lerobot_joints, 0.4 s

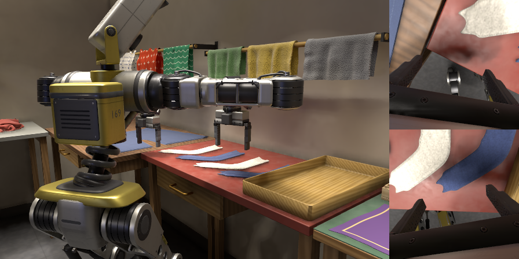R joints 97 94 -95 138 -89 92 -116, 271 -337 874, 1 0 -100, -36 -93 0, 110. L joints 84 27 -90 94 -96 87 -133, 450 78 819, 0 0 -100, -35 -94 0, 110. Torso joints 322. Base. Camera -800 -543 1130, 94 30 -18, 30 -95 -2
{"right_j1.pos": 96.7, "right_j2.pos": 94.4, "right_j3.pos": -94.6, "right_j4.pos": 137.9, "right_j5.pos": -89.0, "right_j6.pos": 91.6, "right_j7.pos": -115.7, "right_grip.pos": 100, "left_j1.pos": 83.5, "left_j2.pos": 26.5, "left_j3.pos": -90.5, "left_j4.pos": 94.4, "left_j5.pos": -96.2, "left_j6.pos": 87.2, "left_j7.pos": -132.6, "left_grip.pos": 100, "t1.pos": 321.9, "forward.pos": 0.0, "left.pos": 0.0, "turn_left.pos": 0.0}

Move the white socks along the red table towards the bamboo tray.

{"right_j1.pos": 96.5, "right_j2.pos": 96.3, "right_j3.pos": -94.3, "right_j4.pos": 138.8, "right_j5.pos": -89.0, "right_j6.pos": 91.8, "right_j7.pos": -115.9, "right_grip.pos": 100, "left_j1.pos": 83.5, "left_j2.pos": 25.6, "left_j3.pos": -90.5, "left_j4.pos": 94.2, "left_j5.pos": -96.2, "left_j6.pos": 87.2, "left_j7.pos": -132.7, "left_grip.pos": 100, "t1.pos": 321.9, "forward.pos": 1.1, "left.pos": 0.0, "turn_left.pos": 0.0}
